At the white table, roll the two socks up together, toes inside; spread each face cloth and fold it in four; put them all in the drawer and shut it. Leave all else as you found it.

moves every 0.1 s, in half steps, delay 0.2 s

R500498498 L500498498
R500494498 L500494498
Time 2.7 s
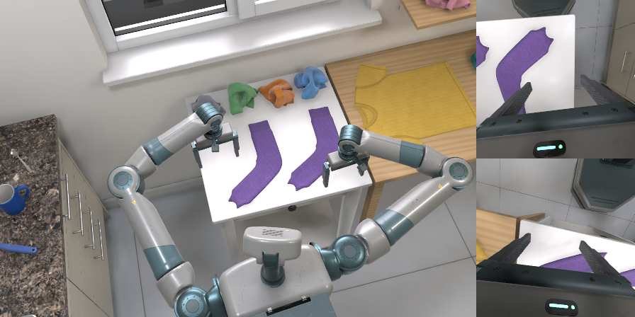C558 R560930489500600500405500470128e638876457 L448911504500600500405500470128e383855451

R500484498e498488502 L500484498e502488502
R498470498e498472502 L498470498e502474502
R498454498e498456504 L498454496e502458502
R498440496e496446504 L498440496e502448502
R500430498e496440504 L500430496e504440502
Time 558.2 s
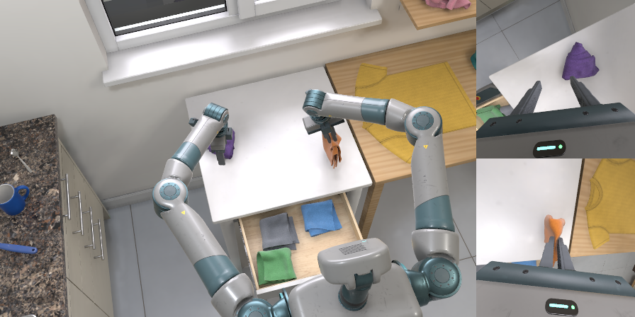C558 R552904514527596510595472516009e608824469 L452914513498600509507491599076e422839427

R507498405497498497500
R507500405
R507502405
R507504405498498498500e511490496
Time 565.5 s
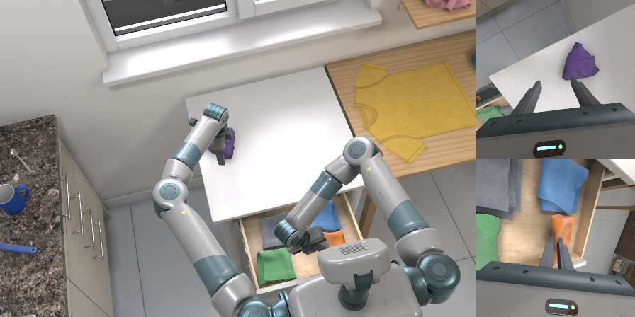C558 R540951430550586514584448516009e567855466 L451914513498600509507491599076e423839427

R486534497504500493500
R491528496504500493500
R496520499
R498512498
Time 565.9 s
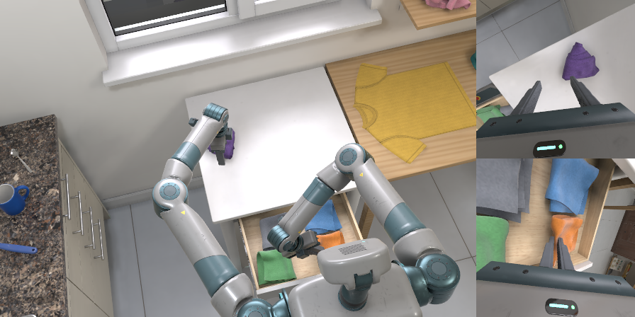C558 R536956429554583515582445516009e561860463 L451914513498600509507491599076e423839427

hold
R500502498
hold
hold
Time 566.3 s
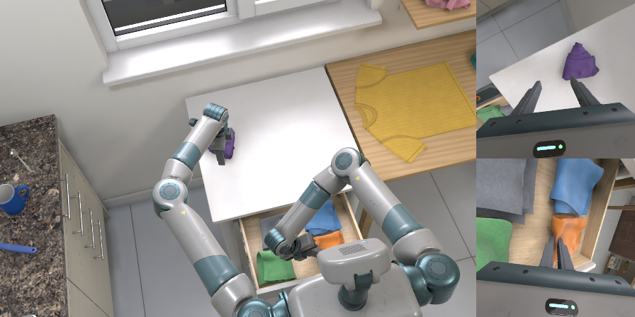C558 R536959429555582515581443515009e559862462 L451914513498600509507491599076e423839427

hold
R504500499
R506500499
R510500500
R514500501
R518500504
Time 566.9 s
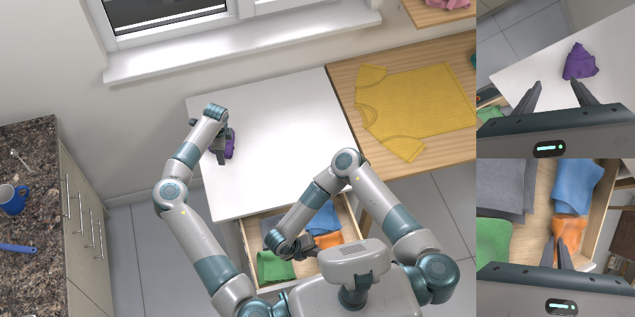C558 R536960429555582515581443515009e559863461 L451914513498600509507491599076e423839427

R521500505
R524500503
R526502504
R526502504e515492507
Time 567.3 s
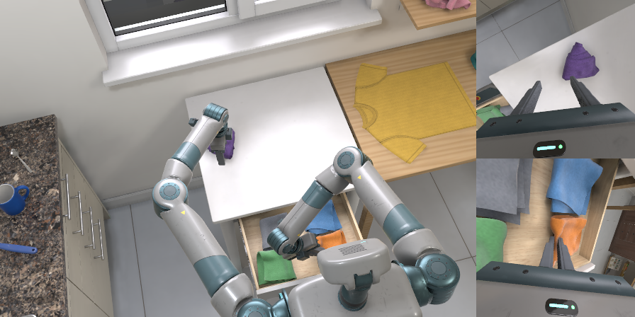C558 R538960430555582515581443515009e560862462 L451914513498600509507491599076e423839427

R524502503e515494507
R522500503
R518500502
R514500501
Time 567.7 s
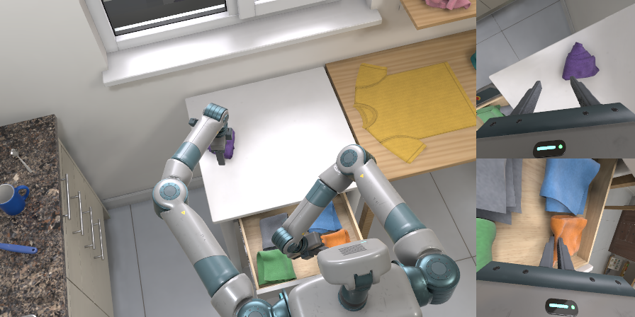C558 R542960431555582515581443515009e563861463 L451914513498600509507491599076e423839427

R510500502
hold
hold
R504500499
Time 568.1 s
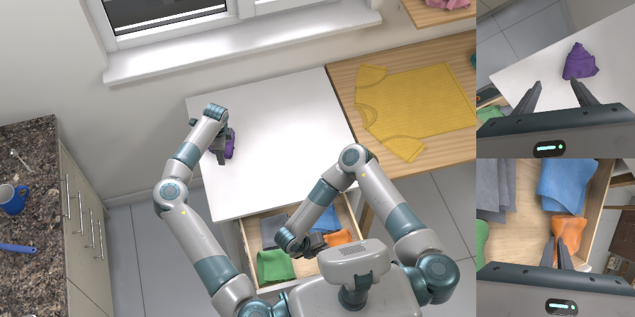C558 R544960431555582515581443515009e564861464 L451914513498600509507491599076e423839427

hold
hold
hold
R502500498500500500533
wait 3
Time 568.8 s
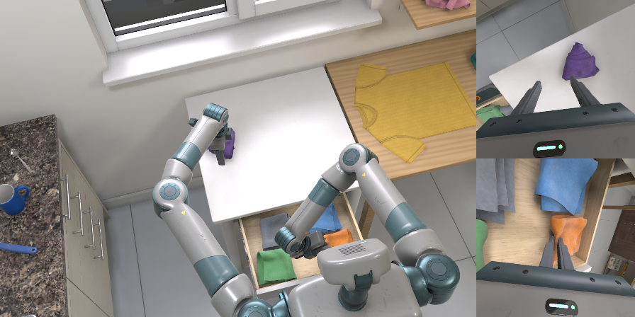C558 R544960431555582515581443515018e565861464 L451914513498600509507491599076e423839427

R496504499
R496502499
R494500499500500502500
R492498498
hold
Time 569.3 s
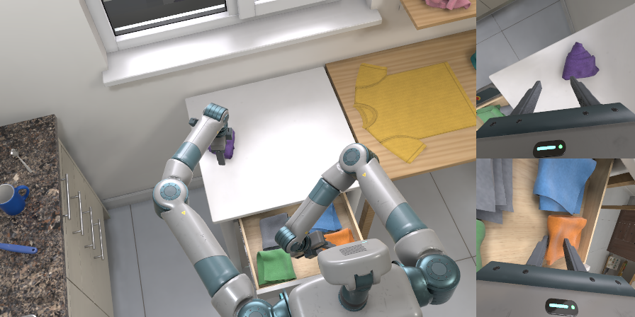C558 R545959431556581515580442515040e565861464 L451914513498600509507491599076e423839427

R493496496
R495494497
hold
R498494498
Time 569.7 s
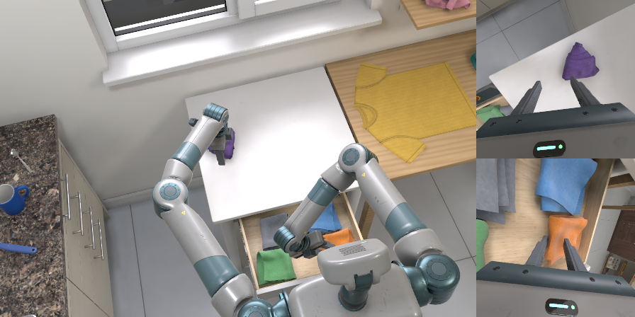C558 R544959431556582515580442516042e564861464 L451914513498600509507491599076e423839427

hold
R500496498
hold
hold
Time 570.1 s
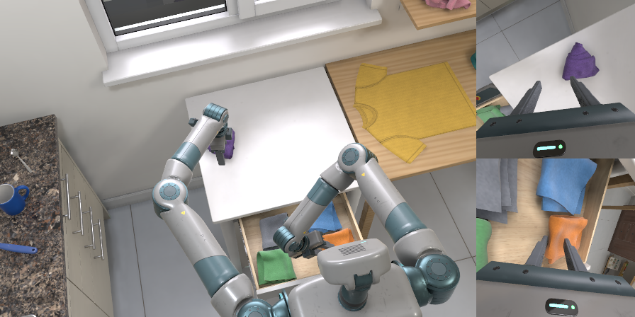C558 R543958431556582515580443516042e564860464 L451914513498600509507491599076e423839427

R497494497
R489486495500500502500
R477470493499500504500
R469454491498500508500
R475430494496500516500
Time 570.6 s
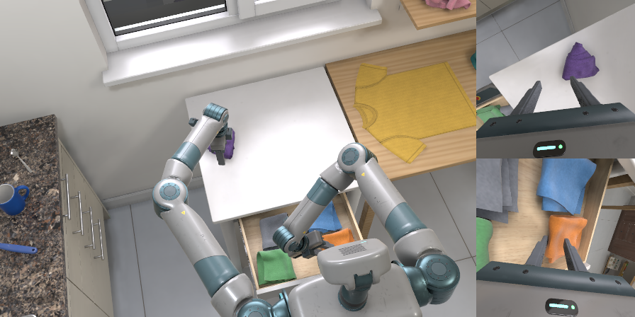C558 R542958431555582515580443516042e564860464 L451914513498600509507491599076e423839427

R484408500492500525500
R500394508491500533500
R515392516488498536500
R537404525488498536500
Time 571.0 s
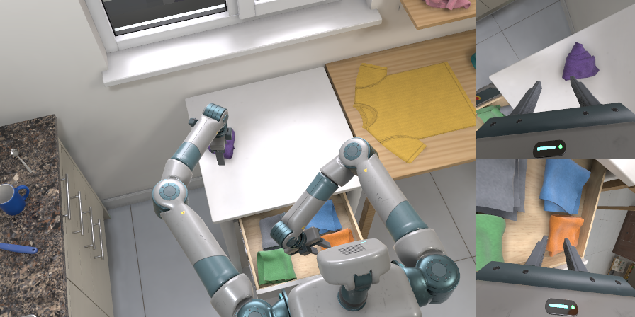C558 R538948430549586514584449517042e566852466 L451914513498600509507491599076e423839427

R558418534489500532500
R577434542491500529500e688450510
R588448545492500527500e698458496
R596458546492500525500
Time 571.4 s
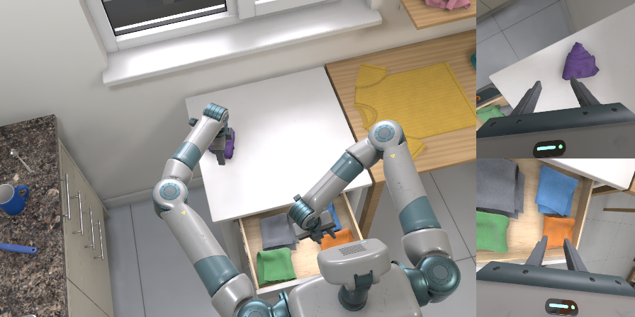C558 R542932434531595508593468520042e589839471 L451914513498600509507491599076e423839427

R598466547490500524500
R600470547490500524500
R600474545488500524500
R602478546489502522500e693504419
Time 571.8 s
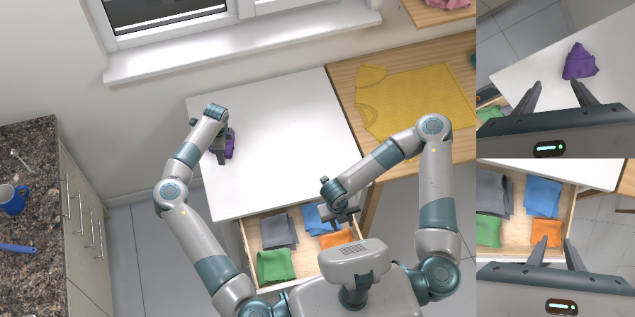C558 R557924441516599504596484521042e621834468 L452914513498600509507491599076e423839427

R600484545489502520500e676508411
R591488541492502519500e643510413
R576492534493500515500
R554494525495500511500
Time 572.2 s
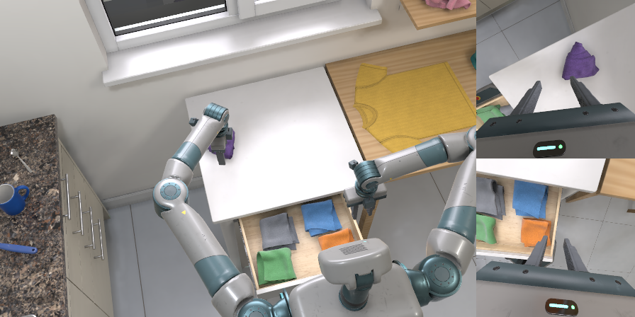C558 R573921449502600497598498521042e654834456 L452914513498600509507491599076e423839427

R536496514 L498498498
R519498506499500504500
hold
hold
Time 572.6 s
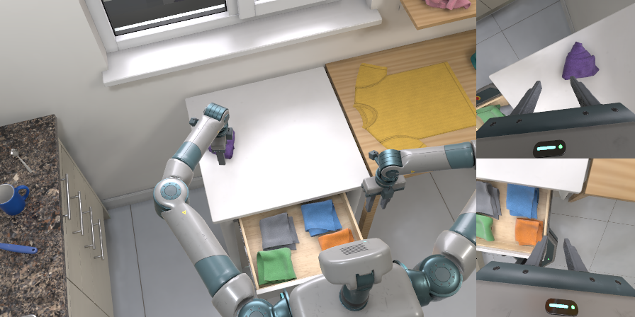C558 R584920454495600494598506521042e669836445 L452914513498600509507491599076e423839427

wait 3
R498498498
R497498497
hold
hold
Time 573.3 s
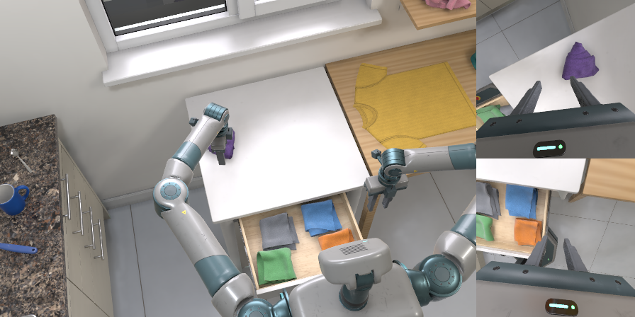C558 R585920454494600494597507521042e671836444 L452914513498600509507491599076e423839427

hold
hold
B504500500
B513500500
B525500500
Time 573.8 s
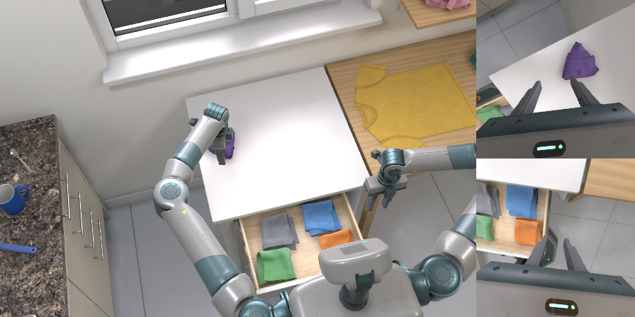C558 R584920454494600494597507521042e671836444 L452914513498600509507491599076e423839427

B533500500
B534500500
B525500500
B511500500
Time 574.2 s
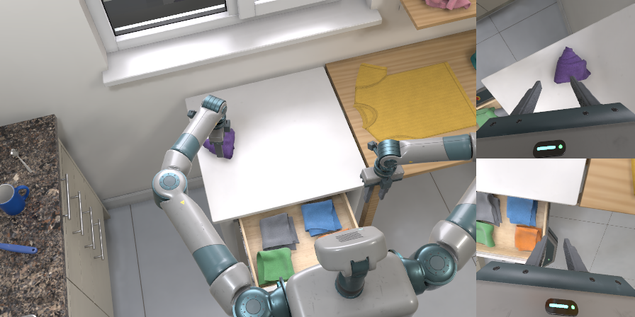C558 R582920465494600494597507521042e669836452 L449914523498600509507491599076e421839436

hold
hold
hold
hold
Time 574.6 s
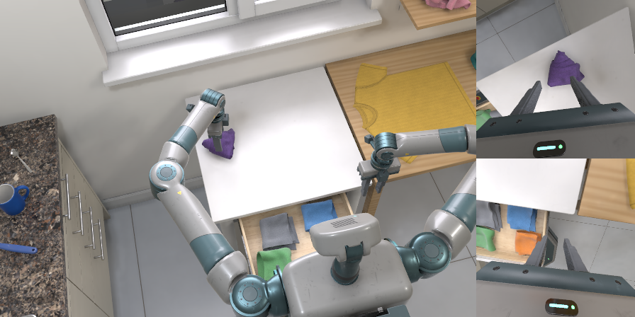C558 R581920468494600494597507521042e668836458 L449913527498600509507491599076e419838441

hold
hold
hold
hold
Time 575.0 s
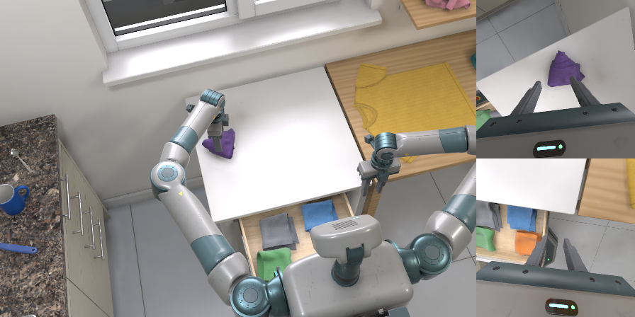C558 R581920469494600493597507521042e667836458 L448914528498600508507492599076e420839441

hold
hold
L500500502500500500540
L499500506498502500540
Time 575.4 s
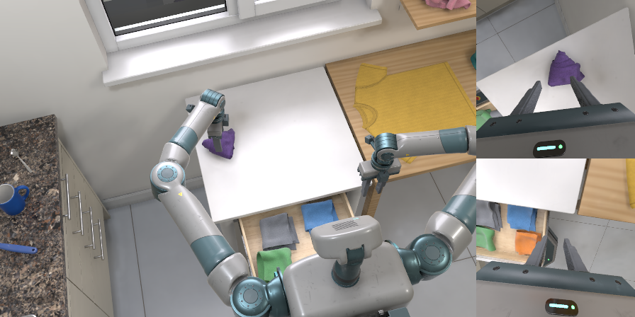C558 R581920469494600494597507521042e667836458 L448914527498600509507491599076e419839441

L499504514498502500540
L497510524496504499517
L496520534494506499500
L495528540492508498500
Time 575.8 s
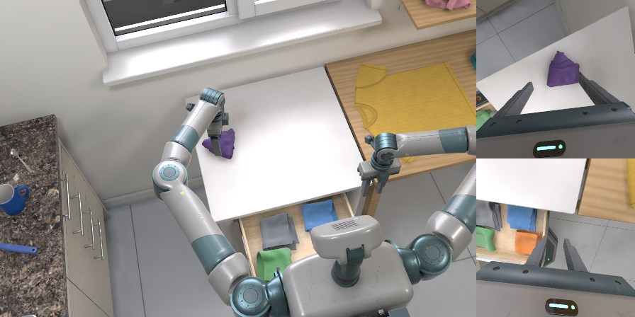C558 R581920469494600494597507521042e667836458 L448914529498600508508492599128e421839442

L496540538492506498500
L495550530492504498500
L496556520494502499500
L498560510496500499500
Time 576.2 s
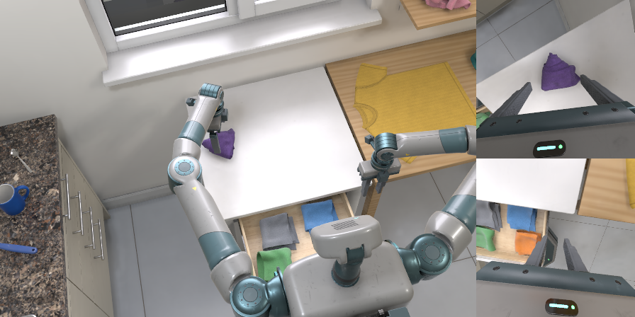C558 R581920469494600494597507521042e667836458 L448919535500600503511497599128e431843448

L499562504
L498562500
L498554498500500502500
L498546498
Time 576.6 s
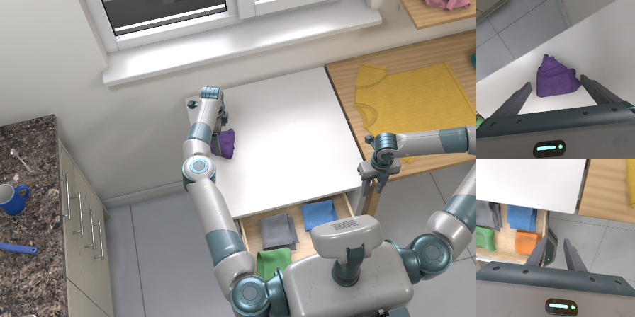C558 R581920469494600494597507521042e667836458 L447929538501600500512500599128e440850452

L501532496
L499520496
hold
L499504496
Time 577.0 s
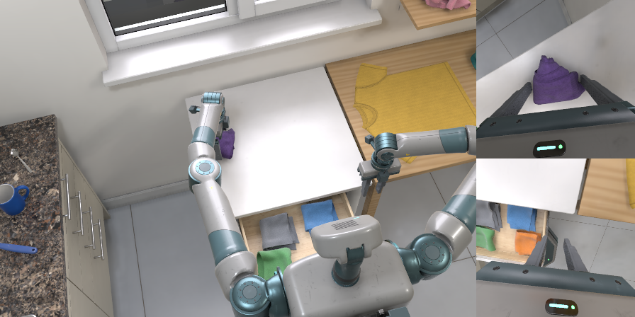C558 R581920469494600494597507521042e667836458 L447937538500600500512500599128e444855453

hold
hold
hold
hold
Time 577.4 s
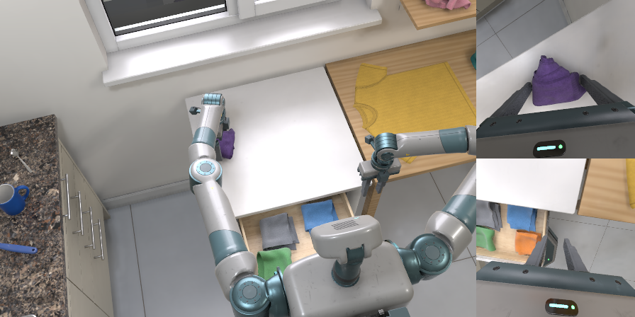C558 R581920469494600494597507521042e667836458 L447938538500600500512500599128e445856453

hold
hold
L497496493
L498496491
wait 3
L499498496500500500497
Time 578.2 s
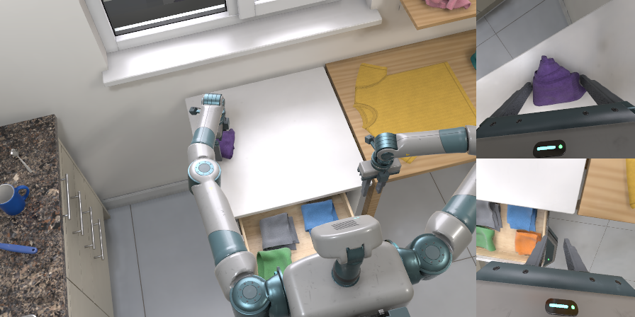C558 R581920469494600494597507521042e667836458 L447938537500600500512500599128e444856453

hold
hold
L499498494500500498497
hold
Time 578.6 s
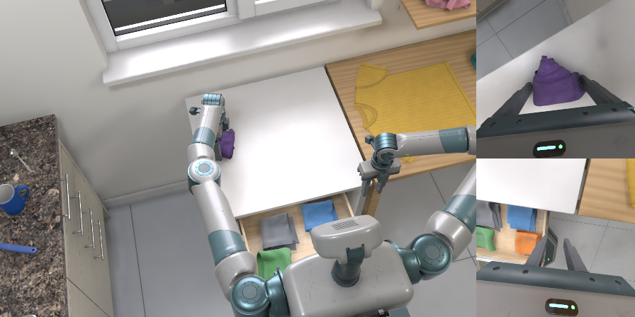C558 R581920469494600494597507521042e667836458 L447938537500600500512500599125e444856453

L499498494500500500497
L499496496
L499496496500500500497
hold
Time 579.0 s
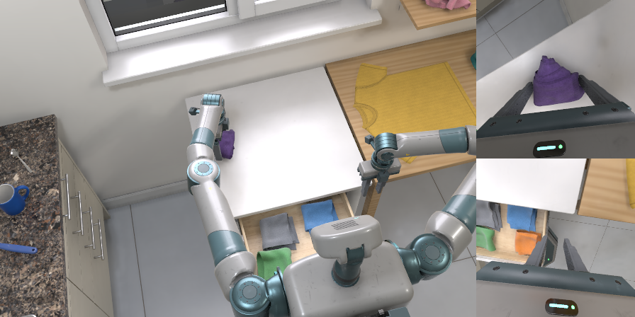C558 R581920469494600494597507521042e667836458 L447938537500600500512500599119e443856453

L499498496502500500497
hold
L499498496500500500497
hold
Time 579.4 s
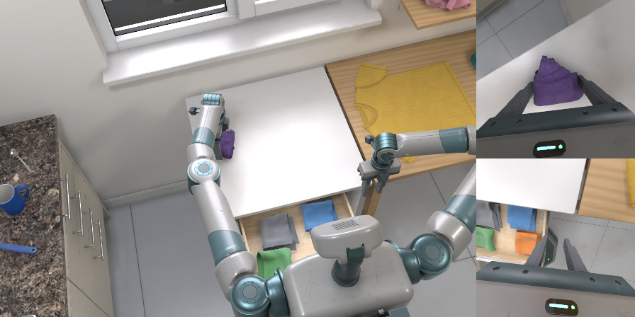C558 R581920469494600494597507521042e667836458 L447938537500600500512500599113e443856453

L501498494500500500497
hold
L499498496500500500497
hold
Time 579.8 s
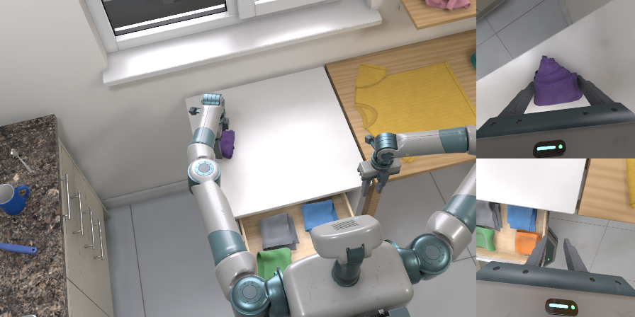C558 R581920469494600494597507521042e667836458 L447938537500600500512500599107e444856453

L499498496500500500497
hold
L501498494502500500497
L499496496
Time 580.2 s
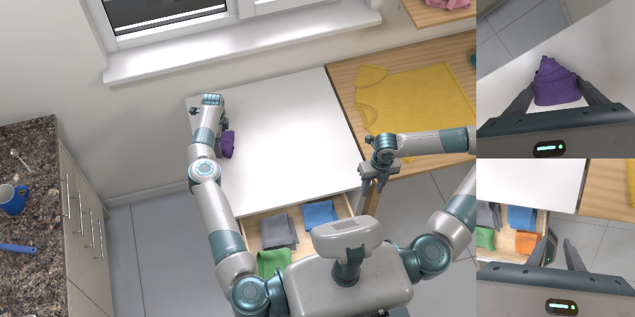C558 R581920469494600494597507521042e667836458 L447938537500600499512501599101e444856453

L499498496500500498497
hold
L499498496500500500497
hold
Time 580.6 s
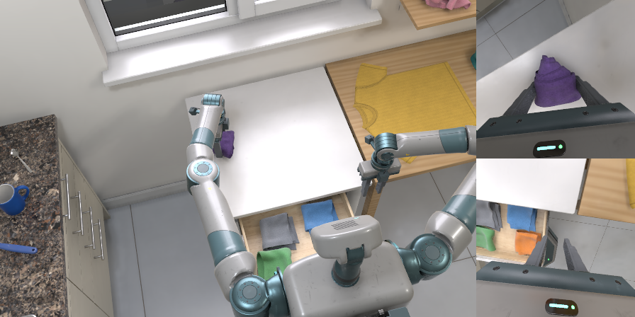C558 R581920469494600494597507521042e667836458 L447938537500600500512500599095e443856453

L499496496500500500497
hold
L501498494500500500497
hold
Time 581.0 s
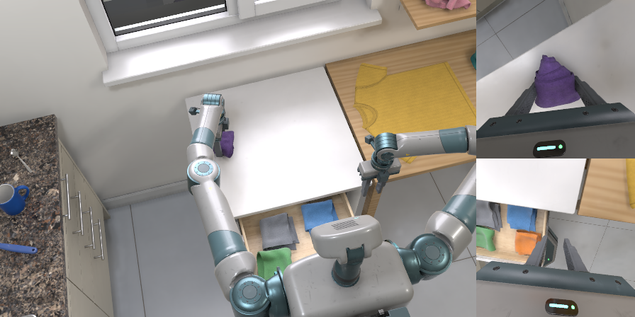C558 R581920469494600494597507521042e667836458 L447938537500600500512500599089e443856453

L499498494500500500497
hold
L499498496500500500497
hold
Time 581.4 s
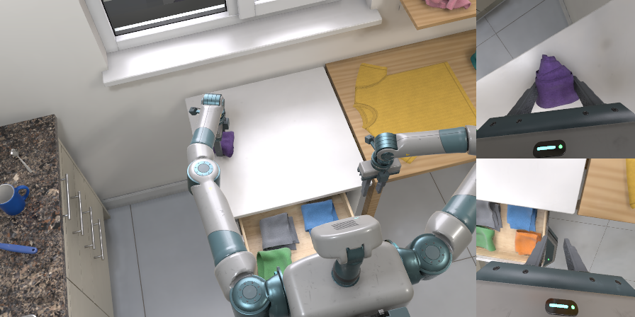C558 R581920469494600494597507521042e667836458 L447938537500600500512500599083e443856453

L501498496502500500497
hold
L499498496500500500497
hold
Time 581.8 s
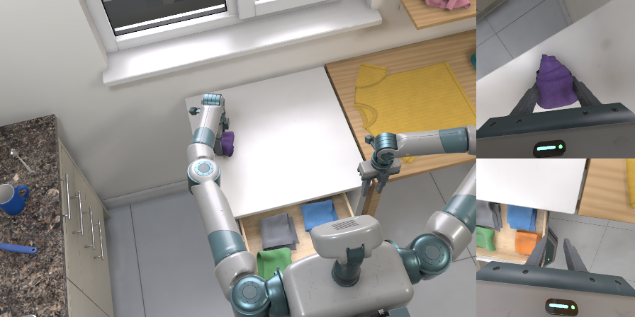C558 R581920469494600494597507521042e667836458 L447938537500600500512500599078e443856453

L499498496500500500497
hold
L499496496500500500497
hold
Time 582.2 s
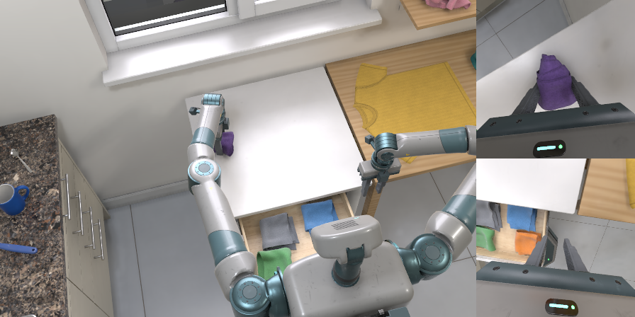C558 R581920469494600494597507521042e667836458 L447938537500600500512500599072e444856453

L499498496500500500497
hold
L501498494502500500497
hold
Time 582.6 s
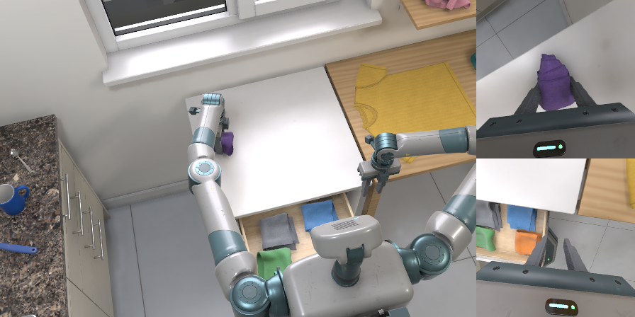C558 R581920469494600494597507521042e667836458 L447938537500600499512501599066e444856453

hold
L499498496500500498500
hold
L497498493
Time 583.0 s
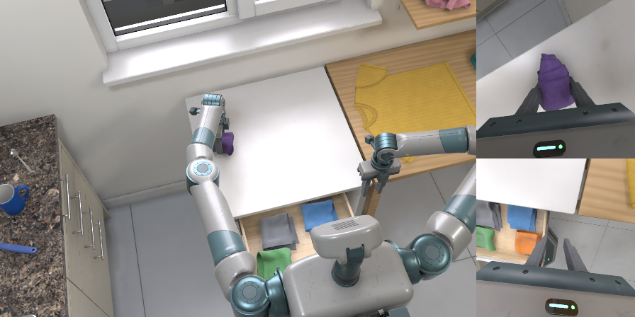C558 R581920469494600494597507521042e667836458 L447938537500600500512500599063e443856453

L500498490500500500503
L499498487
L499498487500500500497
L498498489
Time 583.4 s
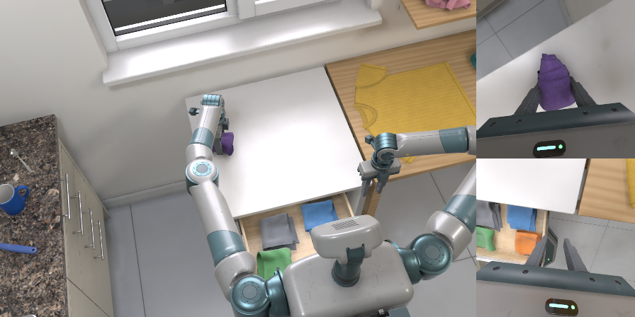C558 R581920469494600494597507521042e667836458 L447938537500600500511500599066e442856452

L498498489500500500490
L498498489
L498498489500500500510
L498498489
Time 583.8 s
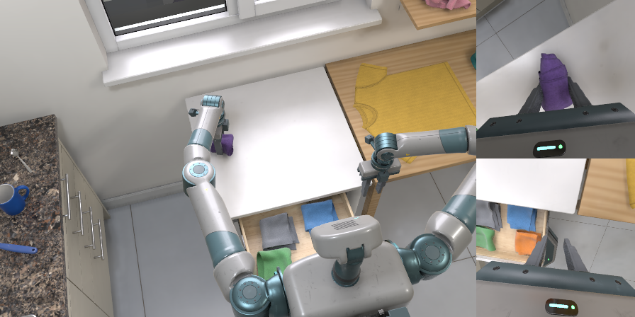C558 R581920469494600494597507521042e667836458 L447938536500600500511500599055e440855452

hold
hold
hold
hold
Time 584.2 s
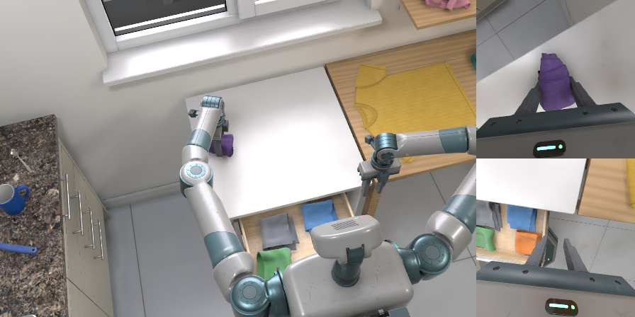C558 R581920469494600494597507521042e667836458 L447938535500600500511500599065e438855451

L499498496500500500497
L499498496500500500496
hold
L499498496500500500497
hold
L501498496500500500497
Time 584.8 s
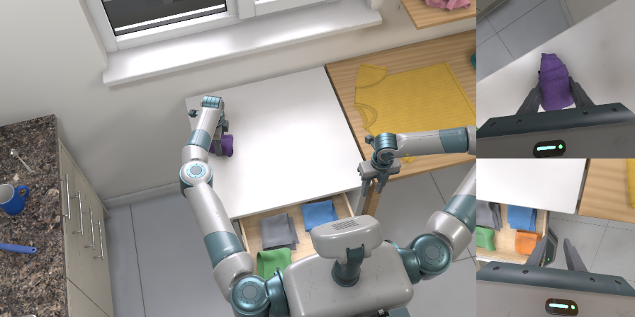C558 R581920469494600494597507521042e667836458 L447938535500600500511500599061e438855451

hold
L501498496500500500497
hold
L499498496500500500497
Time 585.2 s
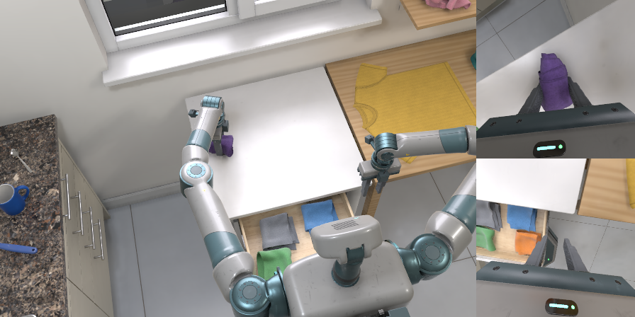C558 R581920469494600494597507521042e667836458 L447938535500600500511500599056e438855451

hold
L498498498502500500497
hold
L498498498500500500497
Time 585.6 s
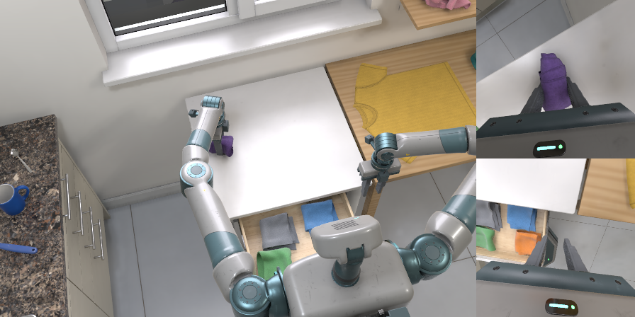C558 R581920469494600494597507521042e667836458 L447938535500600499511501599050e438855451

hold
L501498496500500500497
hold
hold
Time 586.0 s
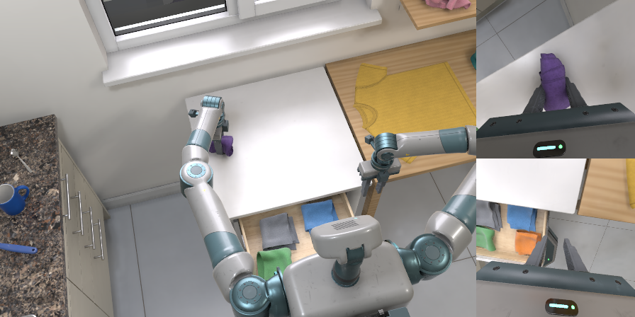C558 R581920469494600494597507521042e667836458 L447938535500600500511500599045e438855451

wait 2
L499498496
hold
L499496496
L499492496
L499486496
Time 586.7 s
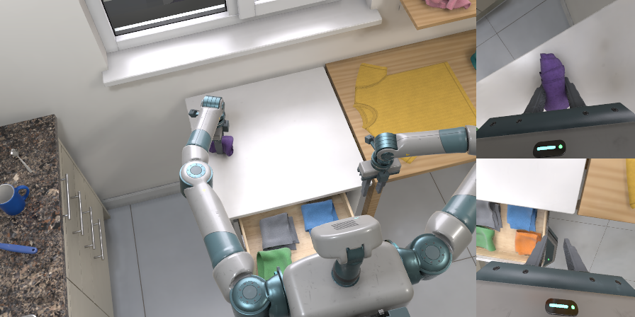C558 R581920469494600494597507521042e667836458 L447938535500600500511500599042e437855451

L499480494
L500472492
L502464490
L503460486
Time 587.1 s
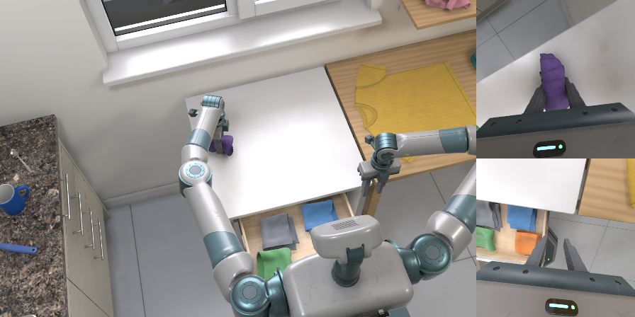C558 R581920469494600494597507521042e667836458 L447937535500600500511500599042e437854451

L506460483
L506468481
L506474481
L505480485
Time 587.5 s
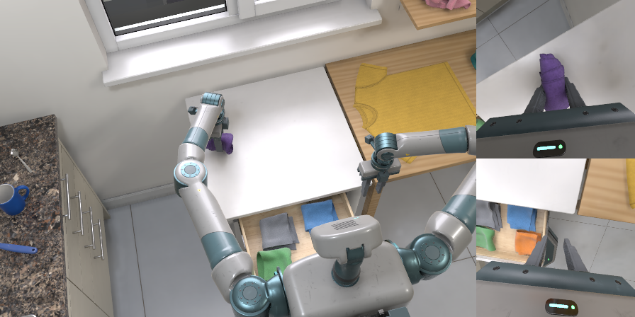C558 R581920469494600494597507521042e667836458 L447931533500600500511500599042e433850449

L505486489
L502492492
hold
hold
